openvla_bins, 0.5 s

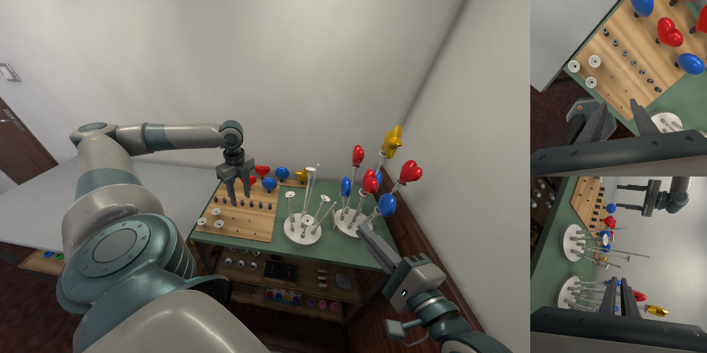R 264 148 476, -21 -51 84, -2 -85 -52, 9. L -94 85 678, 3 81 58, 72 -42 56, 54. Base. Head 46 38. Camera 650, 0 -79 -62

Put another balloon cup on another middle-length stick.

128 128 128 128 128 128 19 68 180 147 134 80 98 107 128 128 128 128 128
